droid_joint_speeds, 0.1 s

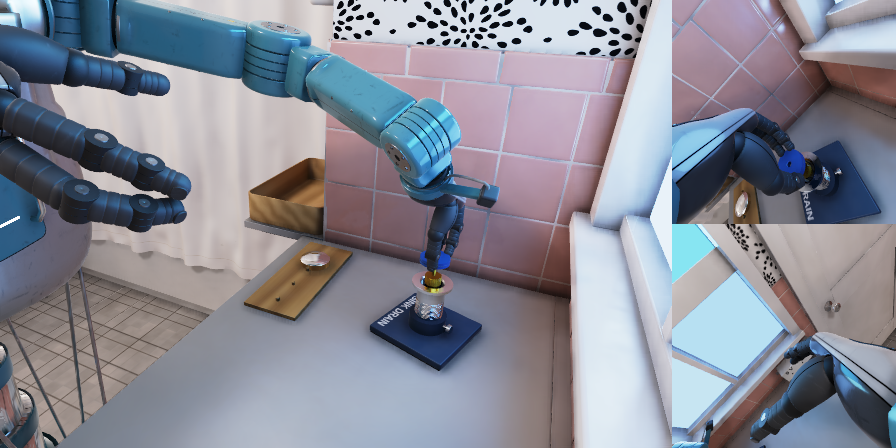R joints 40 -6 -31 134 -8 -109 112, 476 -20 395, 57 75 -33, 67 -66 -34, 96, tips 15 -12 123, 21 106 124, 4 106 125. L joints 83 32 -91 60 51 -96 117, 588 377 145, 0 2 -100, -5 -100 -2, 34, tips 15 -17 124, 24 -64 125, 6 -67 125. Torso joints 372. Base. Camera 695 -228 469, -38 82 -43, 90 43 3

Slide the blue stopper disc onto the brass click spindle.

[0.00, 0.00, 0.01, 0.00, 0.01, 0.00, 0.00, 0.00, 0.000, 0.000, 0.000, 0.000, 0.000, 0.000, 0.000, 0.000, 0.000, 0.00, -0.04, 0.00, -0.12, -0.01, 0.04, -0.07, 0.80, 0.000, 0.000, 0.000, 0.000, 0.000, 0.000, 0.000, 0.000, 0.000, 0.000, 0.000, 0.000, 0.00]
